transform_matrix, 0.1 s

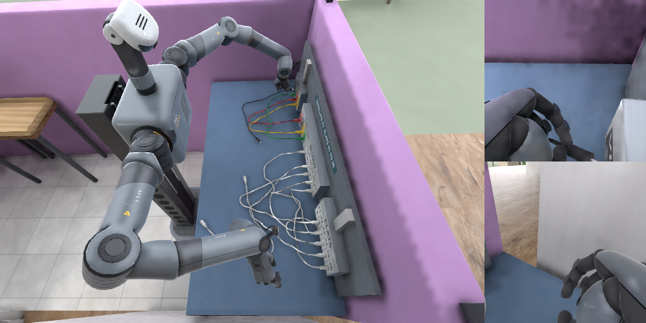R 444 -481 142, 40 11 -91, 9 -99 -8, 6, tips 17 31 108, 25 62 109, 6 44 75, -13 40 66. L 604 508 69, 42 -15 -89, 51 -77 37, 0, tips 12 -39 107, 24 -50 110, 6 -45 63, -14 -43 57. Base. Camera 365 -568 984, -3 53 -85, 100 -1 -4
right matrix: 0.911 0.090 0.402 0.444 0.052 -0.993 0.106 -0.481 0.409 -0.076 -0.910 0.142; gripper: 0.006; thumb: 0.017 0.031 0.108; index: 0.025 0.062 0.109; middle: 0.006 0.044 0.075; ring: -0.013 0.040 0.066
left matrix: 0.748 0.512 0.422 0.604 0.615 -0.774 -0.151 0.508 0.249 0.373 -0.894 0.069; gripper: 0.000; thumb: 0.012 -0.039 0.107; index: 0.024 -0.050 0.110; middle: 0.006 -0.045 0.063; ring: -0.014 -0.043 0.057
base: 0.000 0.000 0.000

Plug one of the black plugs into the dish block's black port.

right matrix: 0.911 0.090 0.402 0.445 0.051 -0.993 0.106 -0.481 0.409 -0.076 -0.910 0.142; thumb: 0.017 0.030 0.108; index: 0.025 0.063 0.109; middle: 0.006 0.044 0.074
left matrix: 0.748 0.512 0.423 0.604 0.616 -0.773 -0.152 0.508 0.249 0.374 -0.894 0.069; thumb: 0.018 -0.045 0.104; index: 0.023 -0.042 0.104
base: 0.000 0.000 0.001
